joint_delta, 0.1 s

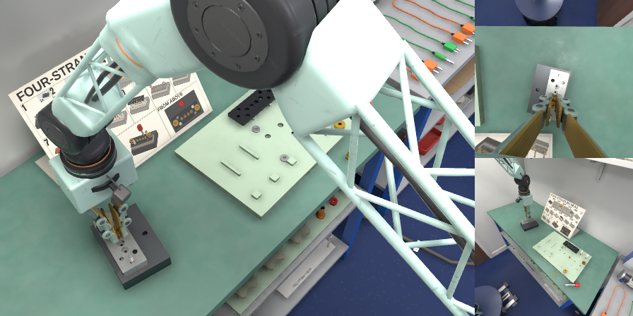R joints -10 48 95 0 37 18, 848 150 95, 0 0 -100, 13 99 0, 8. Torso joints 148. Camera 294 377 1041, 42 -44 -79, -72 -69 0

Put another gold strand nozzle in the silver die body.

R499498502500500500492
